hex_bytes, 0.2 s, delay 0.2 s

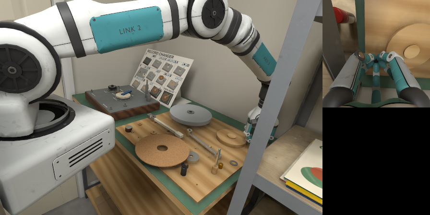R 407 400 626, 0 100 0, 15 0 99, 12, tips 0 -14 146, 13 -4 145, 8 11 145, -8 11 145, -13 -4 146. Base. Camera 436, 3 41 91, 100 -8 0

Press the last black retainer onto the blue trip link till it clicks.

9B78A76C57FC7FE83DFFF800800800800800800800800800800800800800800800800800800
